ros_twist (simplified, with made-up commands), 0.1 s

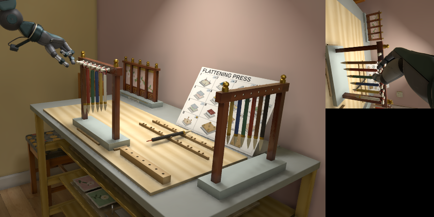R 480 214 297, 62 -15 -77, 43 88 18, 9, tips 15 29 124, 15 64 125, 6 43 74. Base. Camera 764 -944 462, 6 96 -28, 100 -5 5

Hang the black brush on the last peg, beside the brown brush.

twist: {linear: {x: 0.061, y: -0.043, z: 0.111}, angular: {x: 0.44, y: 0.75, z: -0.78}}
gripper: {position: 0.009}
thumb: {thumb_x: 0.000, thumb_y: 0.000, thumb_z: 0.000}
index: {index_x: 0.000, index_y: 0.000, index_z: 0.000}
middle: {middle_x: 0.000, middle_y: 0.000, middle_z: 0.000}
cmd_vel: {linear: {x: 0.000, y: 0.000}, angular: {z: 0.00}}
